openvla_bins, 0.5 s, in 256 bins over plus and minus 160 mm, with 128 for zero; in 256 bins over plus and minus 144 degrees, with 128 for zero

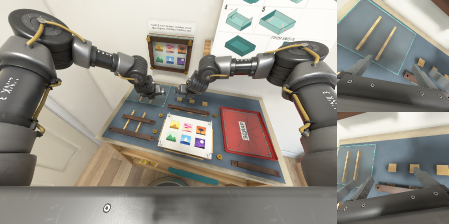R 100 -111 698, -15 7 99, 99 6 15, 109. L -82 -106 695, 11 7 99, 99 -12 -10, 109. Base. Head 0 53. Camera 595, 0 -61 -79

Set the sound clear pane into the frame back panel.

101 117 137 128 130 131 253 101 109 143 128 130 131 253 128 128 128 128 128
